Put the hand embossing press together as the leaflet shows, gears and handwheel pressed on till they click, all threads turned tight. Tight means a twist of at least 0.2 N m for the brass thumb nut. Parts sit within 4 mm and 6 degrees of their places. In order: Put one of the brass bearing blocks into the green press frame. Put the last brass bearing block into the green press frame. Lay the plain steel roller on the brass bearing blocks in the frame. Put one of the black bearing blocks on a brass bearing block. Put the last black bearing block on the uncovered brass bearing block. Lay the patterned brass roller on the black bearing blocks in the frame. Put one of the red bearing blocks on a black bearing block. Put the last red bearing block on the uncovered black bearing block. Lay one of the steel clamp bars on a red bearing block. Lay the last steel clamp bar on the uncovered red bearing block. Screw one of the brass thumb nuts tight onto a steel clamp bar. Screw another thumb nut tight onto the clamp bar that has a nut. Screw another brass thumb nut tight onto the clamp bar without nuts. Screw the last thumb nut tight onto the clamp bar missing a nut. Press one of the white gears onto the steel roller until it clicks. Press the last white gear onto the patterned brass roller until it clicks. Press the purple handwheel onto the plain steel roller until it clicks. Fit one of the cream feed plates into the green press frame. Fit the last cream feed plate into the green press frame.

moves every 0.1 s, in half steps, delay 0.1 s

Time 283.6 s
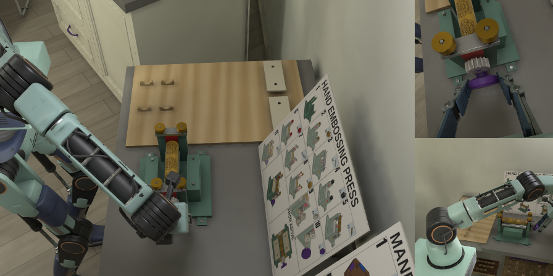C549 R472744398500587549600500501055e410651417

R499500520
hold
R500500518
R501500513
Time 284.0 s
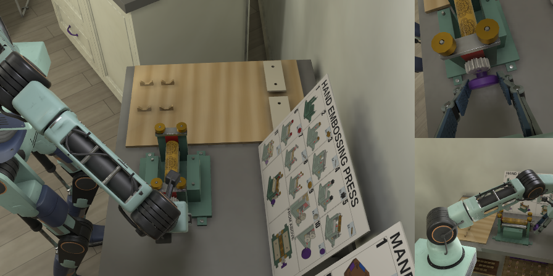C549 R472744398500588548600500500055e410651417

R500500506
R499500496
R501500489
R499500487
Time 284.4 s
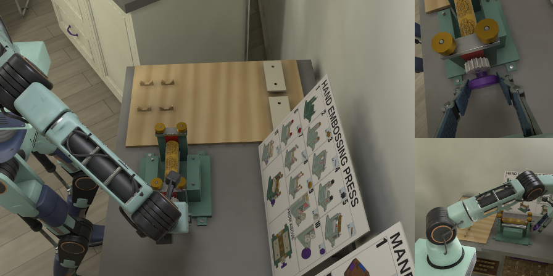C549 R473744397499587549600500501055e411654417

hold
hold
R499500496500500500516
hold
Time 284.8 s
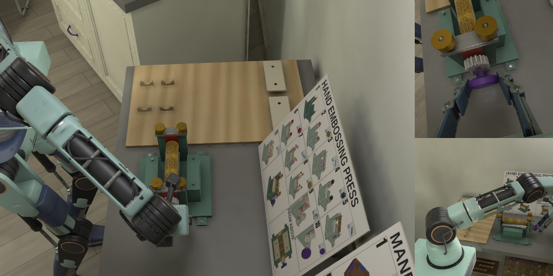C549 R473744397500587550600500500055e411654417

hold
R500500500
hold
hold
